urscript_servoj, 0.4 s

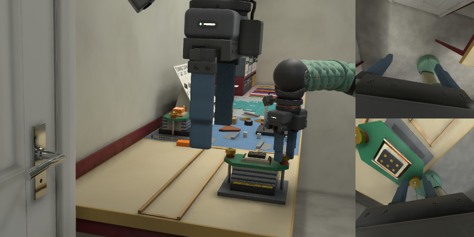R joints 111 61 -95 132 -74 93 105, 550 -236 107, 0 0 -100, -56 -83 0, 38. L joints -7 125 23 108 128 -91 28, 605 470 320, 0 0 -100, 0 -100 0, 110. Torso joints 479. Base. Camera 513 951 422, 26 -95 -19, -96 -28 4
servoj([1.9357, 1.0626, -1.6565, 2.3032, -1.2871, 1.6214, 1.8381]) # right
rq_move(166) # right
servoj([-0.1189, 2.1858, 0.4083, 1.8803, 2.2258, -1.5947, 0.4862]) # left
rq_move(0) # left
set_torso([0.479])
set_base([0.000, 0.000, 0.0000])

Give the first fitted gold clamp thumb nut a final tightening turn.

servoj([1.9613, 1.0544, -1.6150, 2.2761, -1.2406, 1.6625, 1.7457]) # right
set_base([0.000, 0.000, 0.0004])
